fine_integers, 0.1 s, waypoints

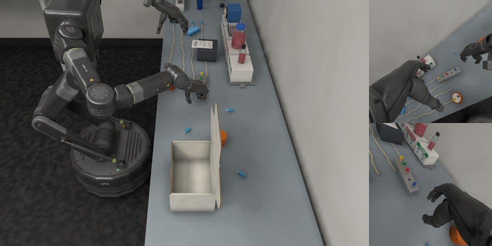R 533 -261 91, 1 7 -100, 85 52 5, 44, tips 15 18 124, 23 76 125, 6 76 126, -10 40 66, -22 39 59. L 428 -85 326, 0 0 -100, -100 0 0, 96, tips 15 12 123, 23 -106 124, 6 -106 125, -10 -40 66, -21 -39 60. Base. Camera 476 -1303 1018, 1 69 -72, 100 0 0
53254,-26138,9136,-15280,-27140,-1063,4350,1461,1759,12420,2349,7582,12547,597,7637,12565,-966,4018,6566,-2153,3864,5941,42800,-8521,32584,-22191,22189,52,9600,1503,1228,12299,2324,-10554,12429,591,-10616,12531,-967,-4045,6609,-2112,-3869,6008,0,0,0

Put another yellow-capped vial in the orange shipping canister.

55317,-29388,8922,-17844,-26200,313,6709,1462,361,12422,2349,8940,12548,598,8996,12567,-969,4032,6571,-2107,3865,5898,45276,-7255,28820,-22214,22203,8,7975,1508,65,12418,2372,-9065,12513,591,-9393,12530,-972,-4061,6600,-2161,-3797,6098,-42,0,1
